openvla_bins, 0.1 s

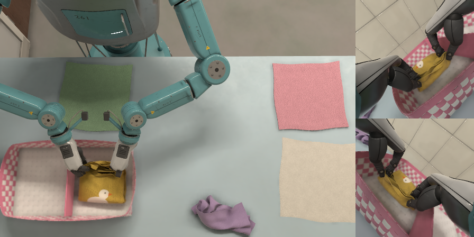R -310 164 1205, 17 45 88, 20 85 -48, 0, tips 17 35 125, 22 52 126, 6 49 126. L -199 164 1204, -16 45 88, 19 -86 48, 0, tips 15 -39 125, 22 -49 125, 6 -48 124. Base. Camera 2042, 0 -23 -97

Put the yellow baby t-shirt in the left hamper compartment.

128 129 131 130 128 127 0 128 128 128 128 128 128 128 128 128 128 128 131 130 130 128 0 128 128 128 128 128 128 128 128 128 128 128 128
